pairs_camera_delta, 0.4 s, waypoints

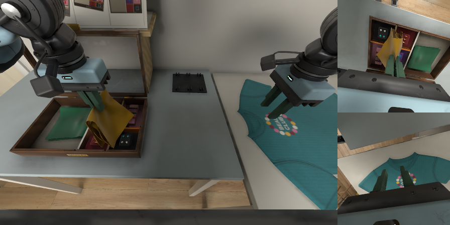R 296 -11 362, -1 62 79, 1 -79 62, 36. L -188 -17 328, 0 62 78, -100 0 0, 3. Base. Head 0 52. Camera 391, 0 -62 -78

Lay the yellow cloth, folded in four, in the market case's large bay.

R: position x=+0 y=+0 z=+0 | L: position x=-147 y=+25 z=+32 rotation rx=-0.2 ry=+8.2 rz=-6.9 grip=-3 | base forward=+0 left=+0 turn_left=+0.0 | head pan=+0.0 tilt=-0.1
